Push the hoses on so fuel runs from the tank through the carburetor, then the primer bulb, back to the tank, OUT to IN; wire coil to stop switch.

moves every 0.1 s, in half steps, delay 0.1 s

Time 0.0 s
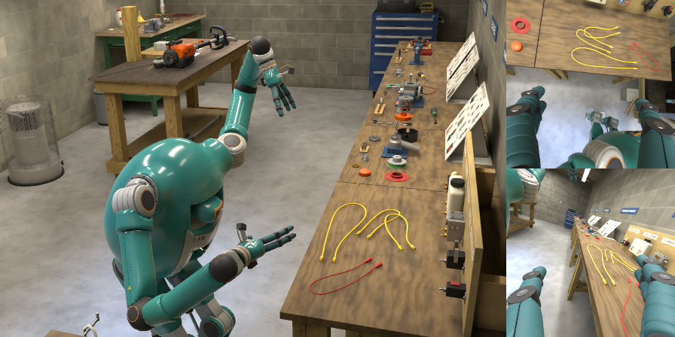C523 R503707610552509585581463455126t500425646i512574647m488574647e415747576 L522649729537590477471488405126t500575645i512426647m488426647e486645797

hold
R500492500 L498494500e511498502
R498474500500500498500e497472497 L497478503500500498500e527490502
R499456502e493452496 L495460503e536476504
R499446502498500499500e495440497 L495448503498500499500e533462502
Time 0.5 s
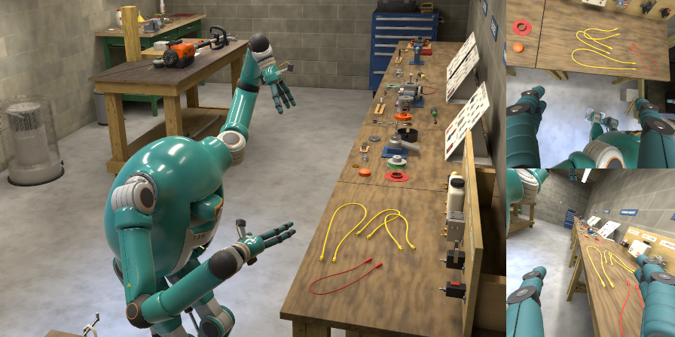C523 R503703610552508585581462455126t500425646i512574647m488574647e414744575 L522645729538590477470488405126t500575645i512426647m488426647e489644797

R500442500498500499500e496438499 L497446503e527456500
R500452500e495444505 L499454502e521456501
R500460500e492448510 L500460500e517458502
R500466500e491450514 L501464498e515458503
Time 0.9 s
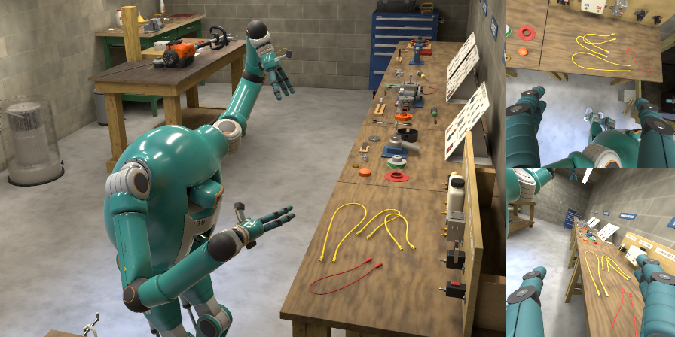C523 R503691611552509585580461455126t500425646i512574647m488574647e414731575 L521634730538589476470487405126t500575645i512426647m488426647e495635797

R500478500500500502500e490454519 L505474497502500501500e515462503
R502498500503500503500e489468521 L509490494503500503500e516472500
R503510497e493488514 L511502493e516490498
R502510500500500502500 L507504494e509500496
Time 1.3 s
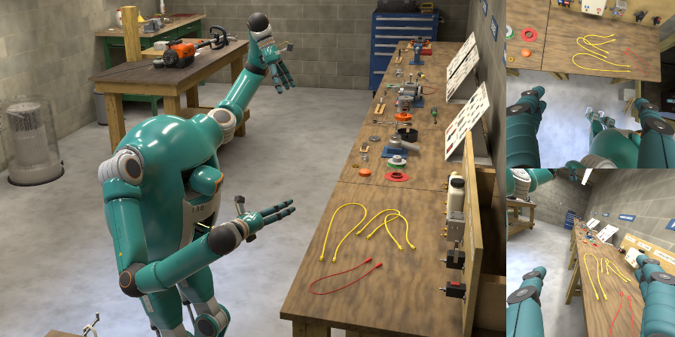C523 R503688610551508585581463455126t500425646i512574647m488574647e412721579 L522629729537590477471488405126t500575645i512426647m488426647e498627798

L501500498500500500500e503502497
Le498500500
hold
hold
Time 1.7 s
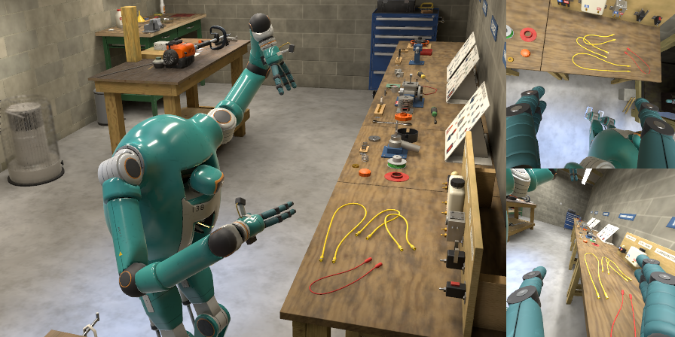C523 R503688610551509585581463455126t500425646i512574647m488574647e411721580 L522629729536590477471488405126t500575645i512426647m488426647e499627797

hold
hold
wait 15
R500504502494500499500t500508500i500492500m500492500 L502504500501506504500t500492500i500509500m500509500e506504499
R501510504483498498500t500512500i500488500m500488500 L505510497502514510500t500488500i500512500m500512500e510508500
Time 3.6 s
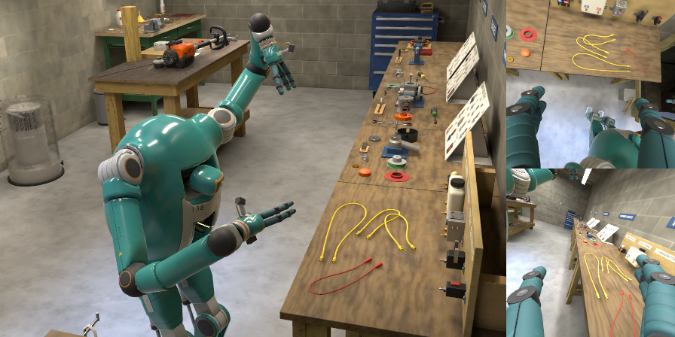C523 R503688610552509585581463455126t500425646i512573647m488573647e411721579 L522629729536590477470488405126t500575646i512426647m488426647e499627797

R501520506466496496500t500511500i500489500m500489500 L511518495500526518500t500489500i500511500m500511500e507510502
R499528506453496493500t500508499i500490499m500490499 L517526494498536525500t500492500i500511500m500511500
R496536501445494493500t500507500i500489500m500489500 L521532493496542534500t500493500i500511500m500511500
R492542494438492492500t500506500i500489500m500489500 L524536490491542541500t500494500i500511500m500511500
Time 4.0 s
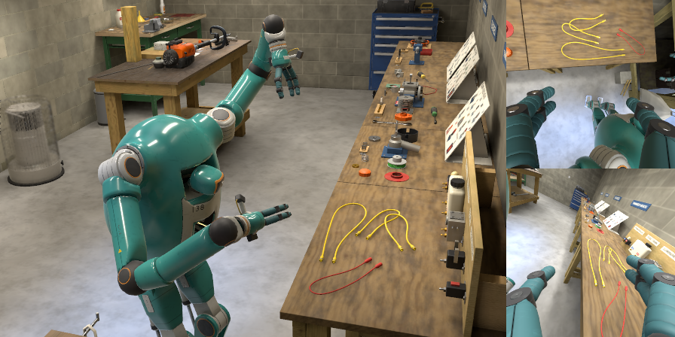C523 R503694611550531581580449470101t500439646i512558647m488558647e412717576 L525634727515594471453481414101t500561646i512442647m488442647e501629798

R488544484437490493500t500506500i500488500m500488500 L526540488488538546500t500494500i500511500m500511500
R484546475439488494500t500507500i500489496m500489496 L526542488485532547500t500493499i500511496m500511496
R481544465439486494500t500508500i500489491m500489491 L526544490481524550500t500492500i500511492m500511492
R477540456437486495500t500508500i500487485m500487485 L526546490478518555500t500492500i500513485m500513485
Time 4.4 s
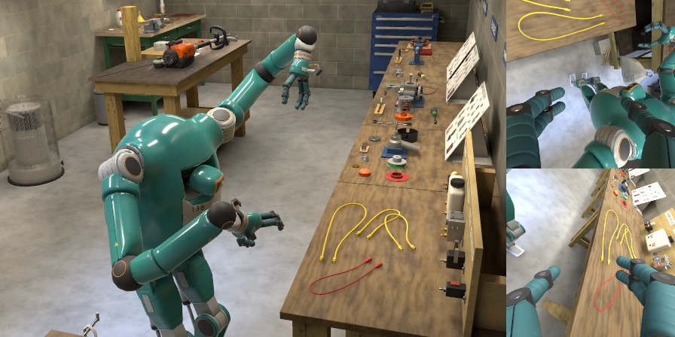C523 R500705607546563563578438504078t500447646i512543645m488543645e410709569 L529643725473589463443454432078t500552646i512457645m488457645e505631796

R471538447437484497500t500509496i500489488m500489488 L526548490476508555500t500491496i500511487m500511487
R467536440440484498500t500509493i500489493m500489493 L526550488478500555500t500491493i500510492m500510492
R461530431440482500500t500509490i500490498m500490498 L524550488480492554500t500491490i500510498m500510498
R455526424439482504500t500512487i500489499m500489499 L524550488480486554500t500488487i500511499m500511499
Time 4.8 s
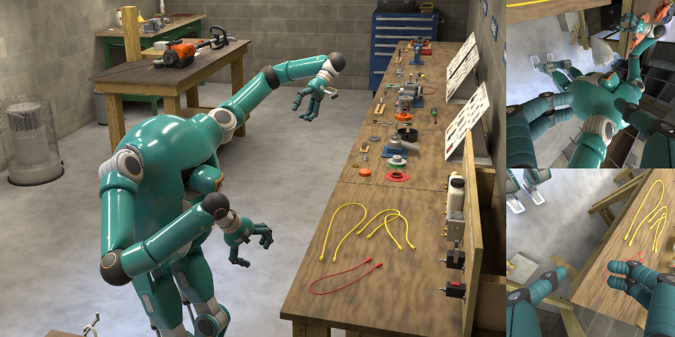C523 R493714594543584533574447541051t500459641i512528631m488528631e405701564 L534653722438562452467423445052t500541641i512472631m488472631e511635794

R447518418440480506500t500510490i500494499m500494499 L522548489484478553500t500490491i500505500m500505500
R443512415442480508500t500508495i500495500m500495500 L520550489488472552500t500492495i500505500m500505500
R439506416447480509500t500506499i500498500m500498500 L520550491491466549500t500494498
R435502419449482510500t500505500 L519548491495462547500t500495500
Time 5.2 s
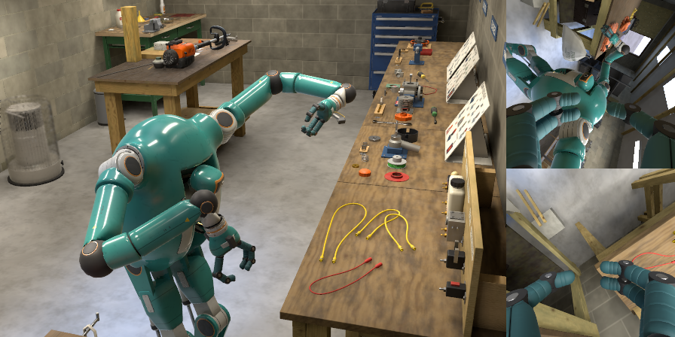C523 R481718575536593499567475570031t500472629i512519631m488519631e394691559 L538663719430527434511413453031t500528630i512480631m488480631e514640793

R437496425455484511500t500508500e441458496 L516546490499458546500t500493500
R441492436462486513500t500505499i500498499m500498499 L516546490504458544500t500496499i500501499m500501499
R456492455474490510500t500503500i500499500m500499500 L516544490508456541500t500494497i500504498m500504498
R473494474483494506500t500502499i500497499m500497499 L516542490511454538500t500499500i500501500m500501500
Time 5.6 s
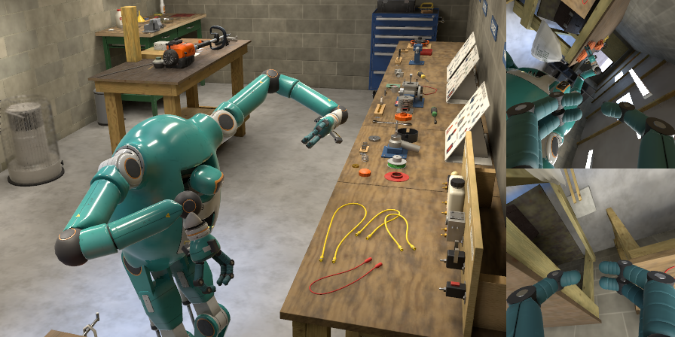C523 R468717559529592473559505581022t500479629i512518630m488518630e381682558 L542673716448506415554424462023t500522629i512482630m488482630e511639795

R487498489t500506497i500495498m500495498 L516542490515454537500t500496499i500503499m500503499
Rt500501500i500501500m500501500 L516542488517454537500t500500502i500498501m500498501
L516540488521454536500t500500501
L514538488523454534500
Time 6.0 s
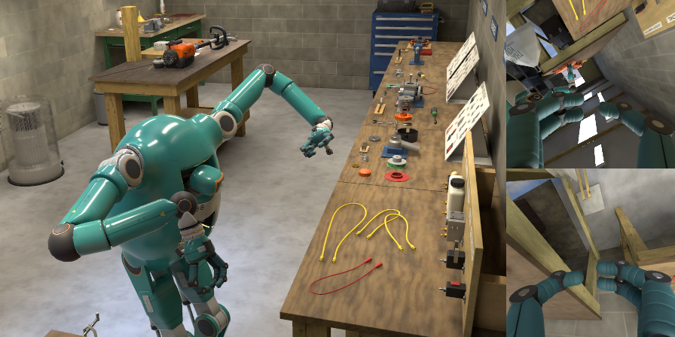C523 R465716557529591469557510582017t500482628i512516629m488516629e377678558 L547682713480506402583448479019t500519629i512483630m488483630e506634796

L514536488524456533500
L514536488526456533500
L516536488528456532500
L516536488530454532500
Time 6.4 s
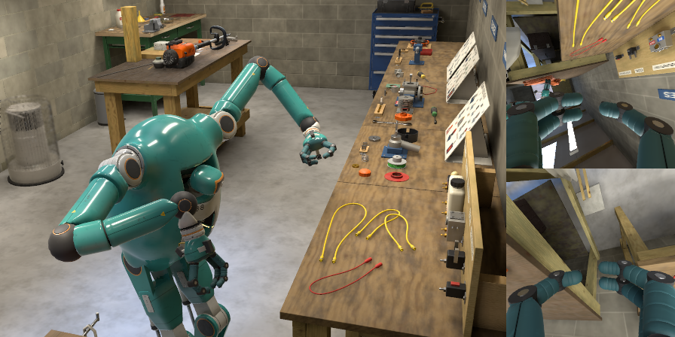C523 R465716557528591469557510582021t500481629i512518630m488518630e378679558 L550691710509524403596473503021t500520629i512482630m488482630e500626796

L517534486530454532500
L517534484532456529500
L517536486532456529500
L517534486532456529500
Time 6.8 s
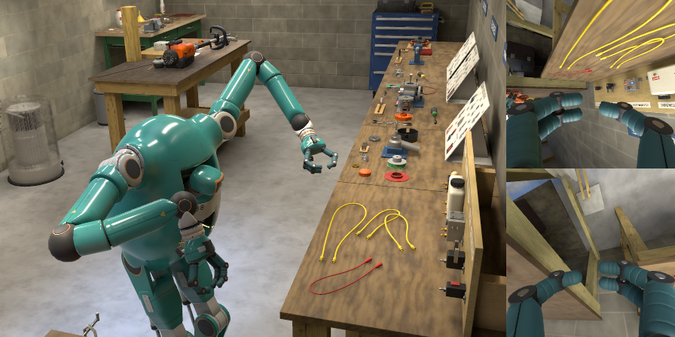C523 R465716557528591469557510581021t500480629i512518630m488518630e378679558 L554699707531550419595492531021t500520629i512482630m488482630e496621794

L517532484531458525500
L517530484530460522500e539506476
L513526487525466519500
L508520492520474514500
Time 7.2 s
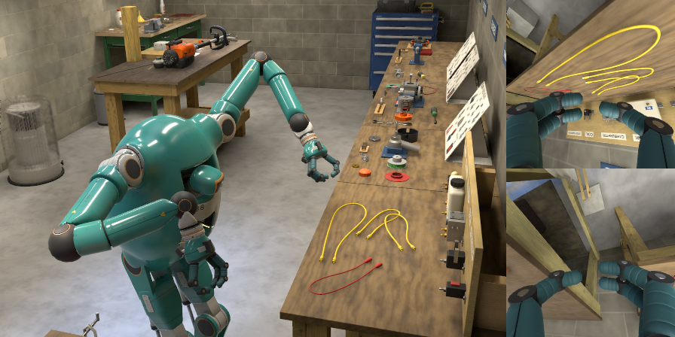C523 R465716556528591469557510581021t500480629i512518630m488518630e378679558 L558707705541573445581499558021t500520629i512482630m488482630e502620790

R500500500 L506516492515480511500
L506516492514480509500
L509518496514480509500e550648529
Re500500500 L512520497517476512500e559668506
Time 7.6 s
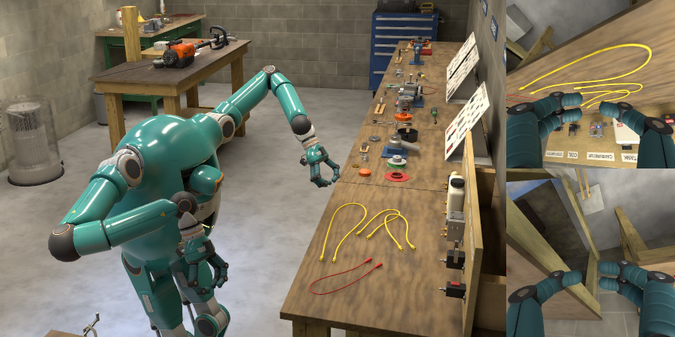C523 R465716556528591469557510582021t500480629i512518630m488518630e378679558 L560711704542582461571497570021t500520629i512482630m488482630e511635793

L510524491522472513500e567650470
L507522486521474511500
L505518488518478508500
L505510495512486505500
